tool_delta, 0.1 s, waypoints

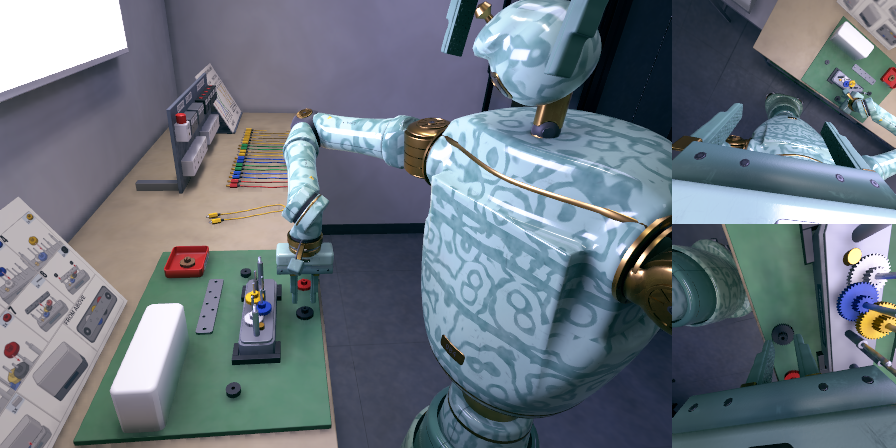R -46 565 707, -1 100 0, -99 -1 -10, 28. L 142 37 383, -15 99 -8, -44 0 90, 110. Base. Camera 631, 2 48 88, 100 -4 0

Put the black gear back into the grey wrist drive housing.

R499495509501499500500 L500500500 B500500500
